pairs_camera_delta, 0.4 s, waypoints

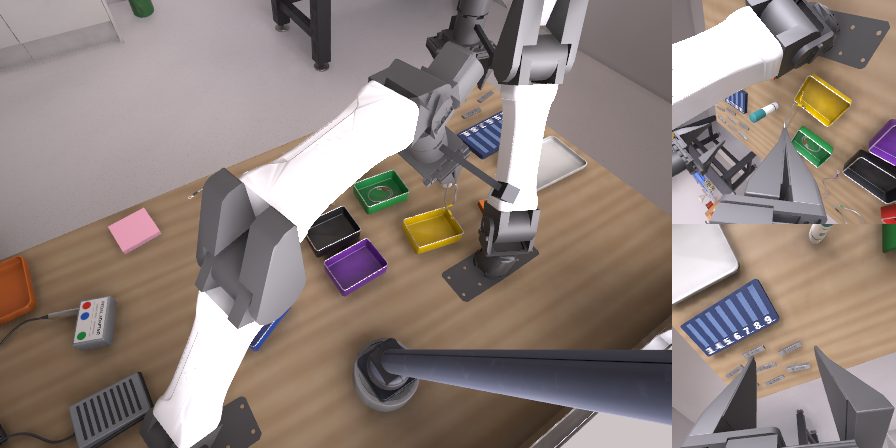R 282 -298 835, 1 58 81, -95 25 -17, 75. L 193 -73 633, 33 14 93, -71 69 15, 0. Camera 646, 1 -57 -82

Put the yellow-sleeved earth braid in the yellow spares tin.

R: position x=+0 y=+0 z=+0 | L: position x=+15 y=-7 z=+5 rotation rx=+1.0 ry=+1.2 rz=+0.5
